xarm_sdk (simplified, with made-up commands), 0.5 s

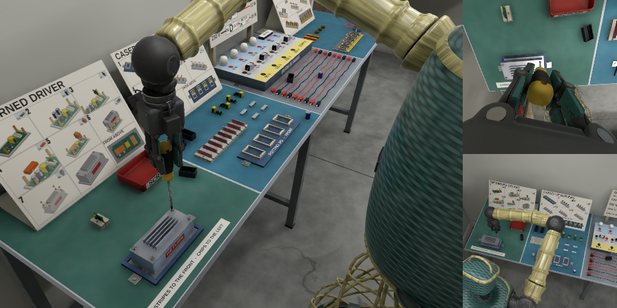R 614 174 216, 0 1 -100, -39 -92 -1, 31. Base. Camera 197 647 726, 37 -69 -62, -87 -49 3
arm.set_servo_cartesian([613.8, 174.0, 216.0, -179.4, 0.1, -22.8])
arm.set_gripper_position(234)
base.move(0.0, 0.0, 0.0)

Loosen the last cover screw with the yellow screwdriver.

arm.set_servo_cartesian([614.0, 173.1, 214.9, -179.9, 0.1, 36.7])
arm.set_gripper_position(193)
